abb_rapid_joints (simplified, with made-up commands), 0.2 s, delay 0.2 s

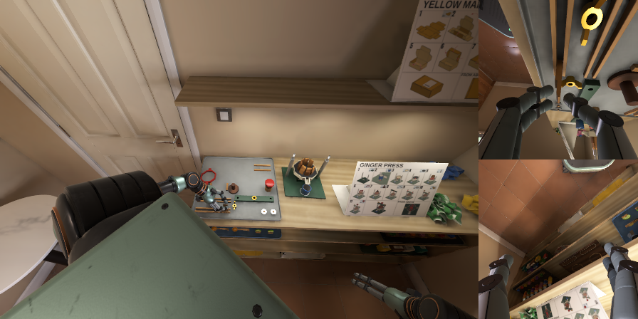R joints -8 10 119 9 -96 -85, 420 -269 1036, 25 0 -97, 0 100 0, 126, tips 0 -75 146, 12 74 147, -12 74 147. L joints -27 46 92 88 -48 -165, 350 362 939, 35 -51 -79, 79 61 -5, 14, tips 0 16 145, 12 -15 147, -12 -15 147. Torso joints 945. Base. Head 41 48. Camera 111 53 1705, 50 44 -74, 66 -75 0
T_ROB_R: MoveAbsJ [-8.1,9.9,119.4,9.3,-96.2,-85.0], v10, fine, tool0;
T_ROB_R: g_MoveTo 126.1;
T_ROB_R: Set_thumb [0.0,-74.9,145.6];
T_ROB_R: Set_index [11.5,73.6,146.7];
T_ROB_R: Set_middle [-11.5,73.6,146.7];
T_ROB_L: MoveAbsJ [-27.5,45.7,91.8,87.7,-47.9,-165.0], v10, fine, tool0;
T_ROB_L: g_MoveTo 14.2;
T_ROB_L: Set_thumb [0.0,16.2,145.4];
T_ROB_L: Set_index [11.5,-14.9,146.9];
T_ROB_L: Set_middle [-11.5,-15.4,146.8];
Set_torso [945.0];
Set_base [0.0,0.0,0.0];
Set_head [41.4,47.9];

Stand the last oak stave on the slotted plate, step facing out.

T_ROB_L: MoveAbsJ [-26.6,44.5,90.6,86.8,-48.5,-165.7], v30, fine, tool0;
T_ROB_L: g_MoveTo 0.0;
T_ROB_L: Set_thumb [0.0,8.6,145.4];
T_ROB_L: Set_index [11.5,-6.0,146.9];
T_ROB_L: Set_middle [-11.5,-6.9,146.8];
Set_base [-0.1,0.1,0.0];
Set_head [41.3,47.9];
